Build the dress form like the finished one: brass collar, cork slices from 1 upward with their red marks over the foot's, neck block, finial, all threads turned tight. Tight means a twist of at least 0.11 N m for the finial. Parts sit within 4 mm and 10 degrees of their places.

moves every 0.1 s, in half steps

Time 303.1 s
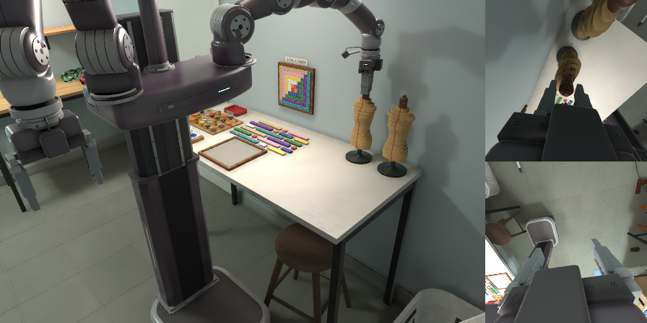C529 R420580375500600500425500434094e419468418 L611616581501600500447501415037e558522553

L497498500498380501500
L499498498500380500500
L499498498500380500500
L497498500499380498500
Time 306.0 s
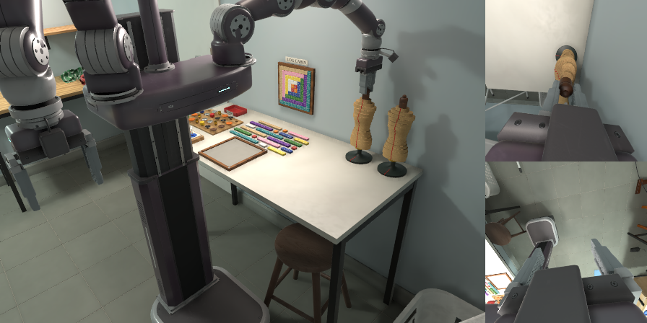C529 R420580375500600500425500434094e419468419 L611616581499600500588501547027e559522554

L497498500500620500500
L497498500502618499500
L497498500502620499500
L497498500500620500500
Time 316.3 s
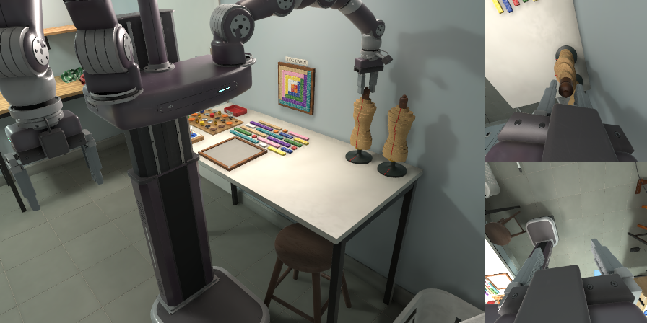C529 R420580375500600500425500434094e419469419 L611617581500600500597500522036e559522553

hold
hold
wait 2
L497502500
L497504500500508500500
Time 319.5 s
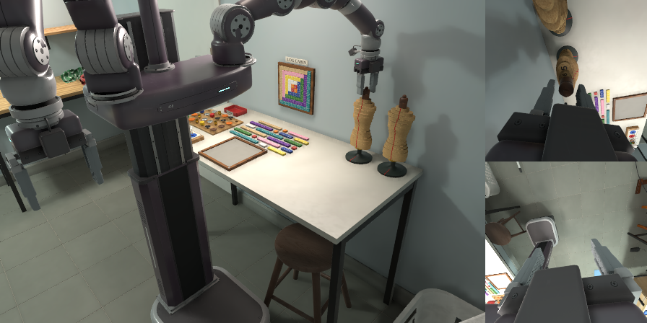C529 R420580376500600500425500434094e419469419 L611617581501600500404500471044e559522554

L496476498
L495454497500502500540
L481432492500502500540
L464424483500500500521
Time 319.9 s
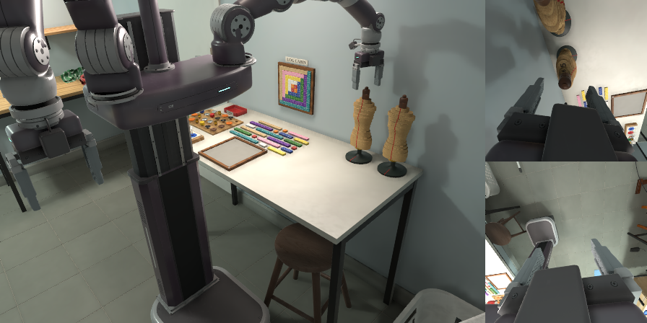C529 R420580375500600500425500434094e419469419 L610609580501600500404501472084e557514553

L445438475
L431460468
L420476464
L416486462
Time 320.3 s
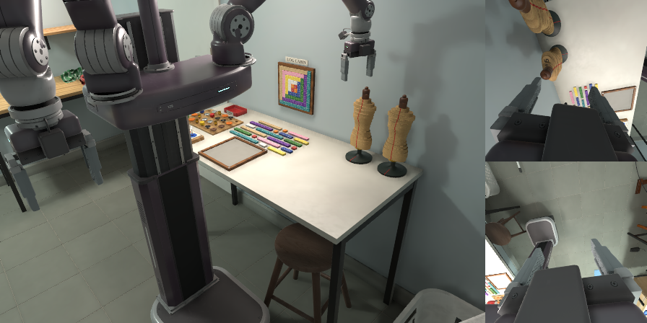C529 R420580375500600500425500434094e419469419 L599600574501600500404501472094e549497549

L419492462
L427494466
L446496474
L465498485
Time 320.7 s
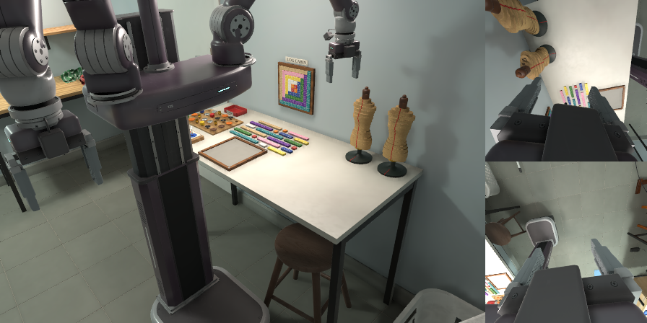C529 R420580375500600500425500434094e419469419 L583598566501600500404501472094e541487545

L480500491
L489500496
L493500498
hold
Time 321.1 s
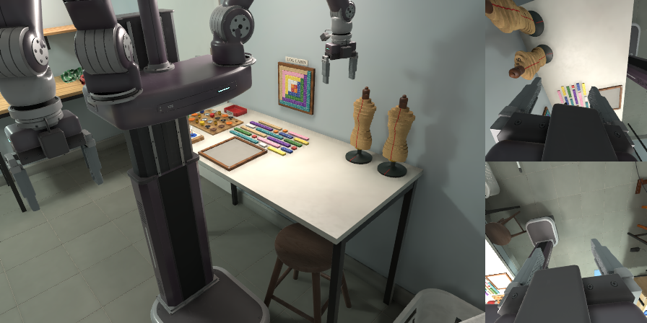C529 R420580375500600500425500434094e419469419 L580598565501600500404501472094e540486544

hold
hold
hold
hold
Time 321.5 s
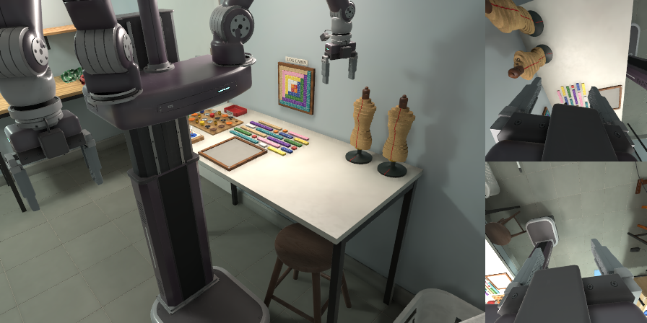C529 R420580375500600500425500434094e419469419 L580598565501600500404501472094e540486545

hold
hold
hold
hold
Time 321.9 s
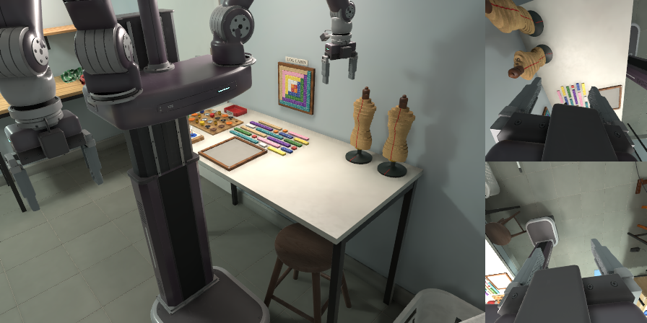C529 R420580375500600500425500434094e419469419 L580598565501600500404501472094e540486545

done
